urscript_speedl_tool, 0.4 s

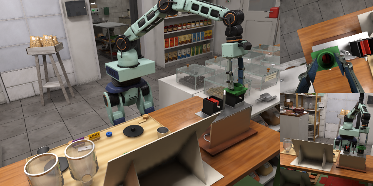R 405 388 911, 7 99 -15, -87 -1 -49, 53. Base. Camera 647, -3 41 91, 100 8 0

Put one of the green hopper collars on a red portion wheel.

speedl(in_tool([-0.004, 0.005, 0.021, 0.00, 0.00, 0.00]), a=5)
rq_move(173)
set_base([0.000, 0.000, 0.000])
